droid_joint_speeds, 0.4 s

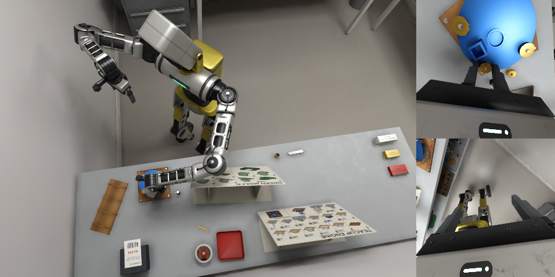R joints 115 58 -81 130 120 -104 76, 290 -200 330, 0 0 -100, 0 -100 0, 110. L joints 84 29 -103 75 88 -74 -40, 522 164 63, 0 1 -100, -100 -5 0, 31. Torso joints 453. Base. Camera 556 471 1329, -30 -20 -93, -59 80 2

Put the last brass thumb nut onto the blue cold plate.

[0.00, 0.00, 0.00, 0.00, 0.00, 0.00, 0.00, 0.00, 0.08, 0.04, 0.04, 0.08, 0.03, -0.10, 0.10, 0.72, 0.000, 0.000, 0.000, 0.000]
